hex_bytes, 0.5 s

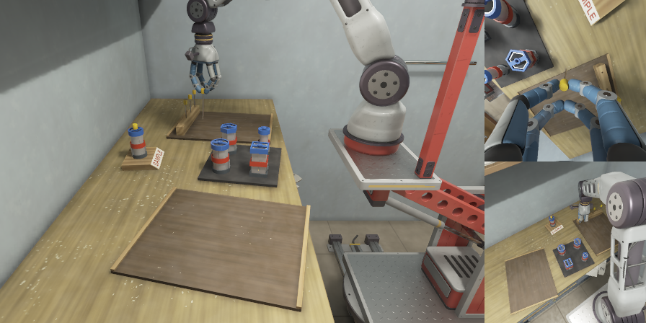R -126 319 1131, 0 100 1, -87 -1 49, 10, tips 19 -14 146, 18 12 146, -18 4 144, -18 -8 144. Base. Camera 531, 0 48 88, 100 -1 0

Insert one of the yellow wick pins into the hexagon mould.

9192FB712800800800FFF800800800800800800800800800800800800800800800
